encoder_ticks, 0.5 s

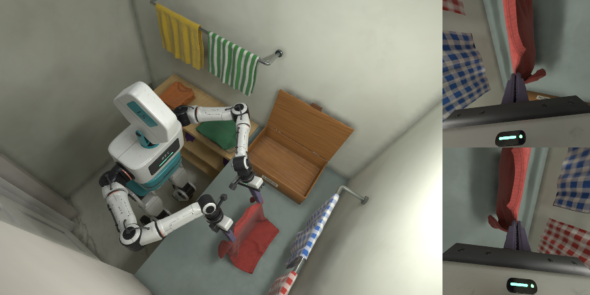R joints 107 25 -91 88 -105 82 -25, 615 -94 1083, 54 0 -84, 84 0 54, 2. L joints 109 31 -95 91 78 -79 -29, 617 134 1081, 54 0 -84, -84 1 -54, 2. Torso joints 354. Base. Camera 682 -361 2303, -27 44 -86, 80 59 5
3260,2332,1015,3053,859,2980,1758,2,3288,2397,973,3079,2936,1149,1719,2,354,0,0,2048

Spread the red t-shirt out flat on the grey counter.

3238,2357,996,3135,923,3006,1809,0,3267,2427,956,3161,2994,1121,1761,0,355,0,0,2048
